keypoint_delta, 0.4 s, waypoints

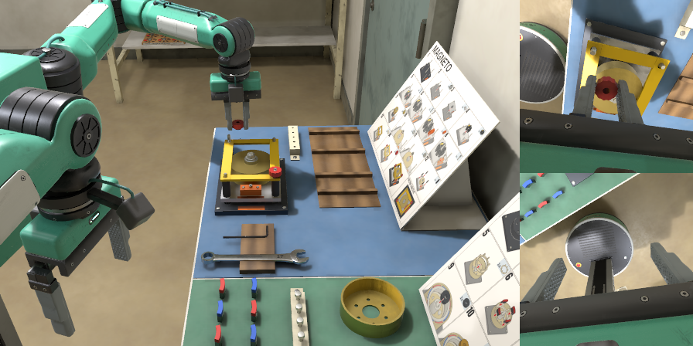R -202 446 427, 0 100 0, -31 0 -95, 110. L -65 595 1074, 0 100 -1, 100 0 5, 27. Base. Camera 731, -1 57 82, 100 2 0

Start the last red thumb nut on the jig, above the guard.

R500500500500500499500500499 L477499526472501507527500493 B500500500
